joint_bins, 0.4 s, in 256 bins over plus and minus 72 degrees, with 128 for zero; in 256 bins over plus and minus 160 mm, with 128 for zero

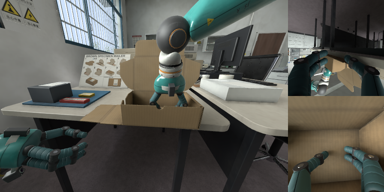R joints 125 42 -104 109 -108 68 7, 514 -37 22, 35 -6 -93, 3 -100 7, 40, tips 0 -28 145, 12 29 146, -12 29 146. L joints 9 84 -32 123 31 18 -74, 376 212 -22, 53 -79 -31, 83 56 0, 42, tips 0 30 145, 12 -29 147, -12 -29 147. Torso joints 367. Base. Head 7 18. Camera 184 11 183, 94 11 -31, 12 -99 0

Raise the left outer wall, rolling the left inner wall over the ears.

128 128 128 128 128 128 128 98 128 127 128 128 128 128 128 128 128 142 128 120 122 125 128 137 84 128 128 128 128 128 128 128 128 128 128 128 128 128 128 128
